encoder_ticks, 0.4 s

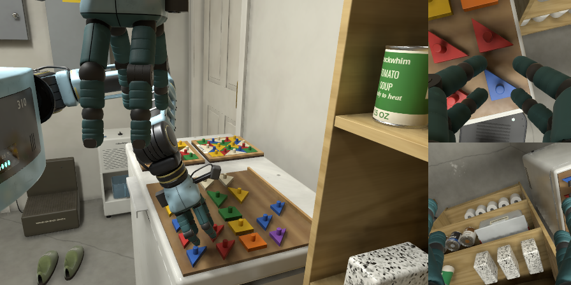R joints -17 137 46 90 137 -106 -57, 406 -268 398, 0 0 -100, 0 100 0, 112, tips 19 -66 131, 19 66 131, -19 66 131, -19 -66 131. L joints 101 16 -108 106 -109 76 10, 476 7 75, 42 5 -91, 10 -99 0, 23, tips 19 20 131, 19 -19 131, -19 -20 131, -19 20 131. Torso joints 680. Base. Camera 474 -575 473, 4 95 -32, 100 -3 2
1855,3608,2573,3070,3602,847,1401,112,19,-66,131,19,66,131,-19,66,131,-19,-66,131,3201,2233,816,3253,807,2908,2162,23,19,20,131,19,-19,131,-19,-20,131,-19,20,131,680,0,0,2048

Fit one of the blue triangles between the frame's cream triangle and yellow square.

1855,3608,2573,3069,3602,847,1401,112,19,-66,131,19,66,131,-19,66,131,-19,-66,131,3167,2223,788,3241,766,2885,2180,23,19,20,132,19,-19,131,-19,-20,131,-19,19,131,680,0,0,2048
